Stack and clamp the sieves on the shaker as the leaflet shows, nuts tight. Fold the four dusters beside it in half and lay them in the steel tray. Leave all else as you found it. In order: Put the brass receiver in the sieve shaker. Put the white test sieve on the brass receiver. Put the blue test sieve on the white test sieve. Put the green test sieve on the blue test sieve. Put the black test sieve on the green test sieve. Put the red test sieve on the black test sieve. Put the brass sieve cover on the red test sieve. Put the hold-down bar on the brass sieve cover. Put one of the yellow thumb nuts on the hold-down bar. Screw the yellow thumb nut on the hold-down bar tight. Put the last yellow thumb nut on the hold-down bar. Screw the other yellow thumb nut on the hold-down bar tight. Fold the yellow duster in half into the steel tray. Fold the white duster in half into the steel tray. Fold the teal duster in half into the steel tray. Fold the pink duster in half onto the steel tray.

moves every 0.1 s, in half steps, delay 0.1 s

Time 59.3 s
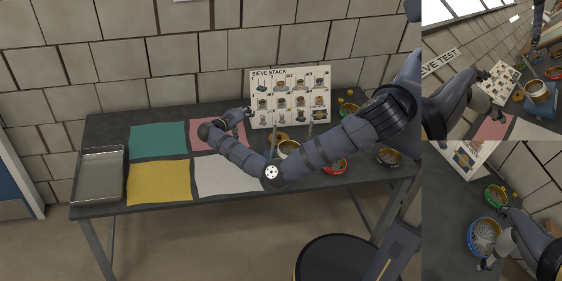C544 R696820602500600500466500594096t515476617i522617617m504617619r487618615l472615595e749710555 L524747529538582543446557439096t515512623i521394624m504394625r487393622l472396602e544717440

R499512499
hold
hold
hold
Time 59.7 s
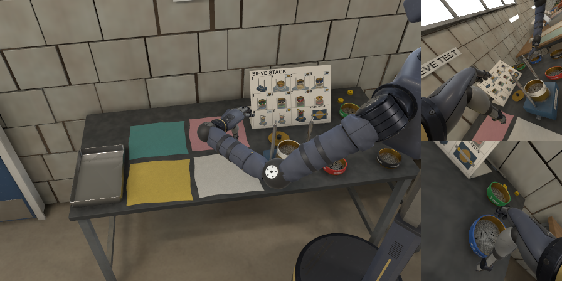C544 R696822601500600500467500594096t515476617i522617617m504617619r487618615l472615595e748711554 L524747529538582543446558439096t515512623i521394624m504394625r487393622l472396602e544717440

Rt500505503i500495503m500495503r500494504l500495504
hold
Ri500495503m500495503r500494503l500495504
Ri500496503m500496503r500493503l500496503
Ri500496503m500496503r500494503l500494504
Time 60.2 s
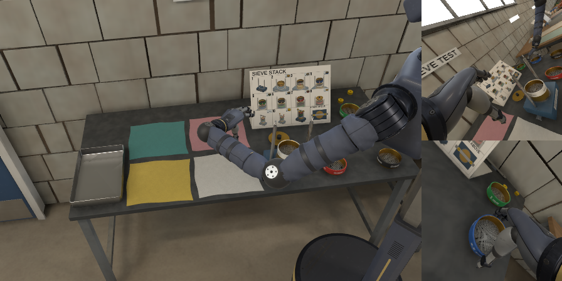C544 R696822601500600500467500594096t515481620i521612621m504612622r487611619l472609599e748711554 L524747529538582543446558439096t515512623i521394624m504394625r487393622l472396602e544717440

Rt500505503i500495503m500495503l500493505
Rt500506503i500493503m500494502r500496501
Rt500506503i500493503m500494501r500495500
Ri500499500m500495500r500495500l500496502
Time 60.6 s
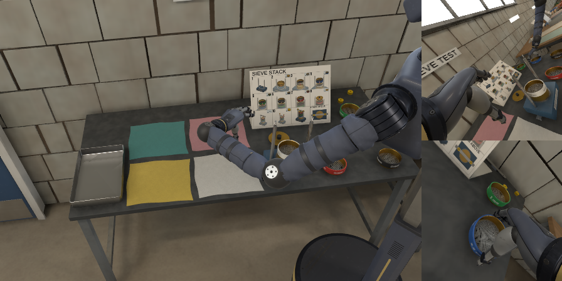C544 R695822602500600500467500594096t515485622i522607624m504605625r487604622l472601604e748711554 L524747529538582543446558439096t515512623i521394624m504394625r487393622l472396602e544717440

R501500499t500502501m500495500r500495500l500495502
Rm500499500r500495500l500495502
Rt500517505i499491503m500497501r500498500l500503499
Rt500533506i499484504m500493501
